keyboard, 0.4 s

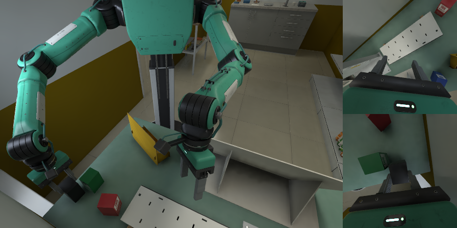R -391 597 287, 15 99 -8, -51 0 -86, 44. L 45 440 212, -5 94 -33, -36 29 89, 71. Base. Camera 672, -1 67 74, 100 1 0

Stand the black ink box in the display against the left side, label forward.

R> r12 s1 x10
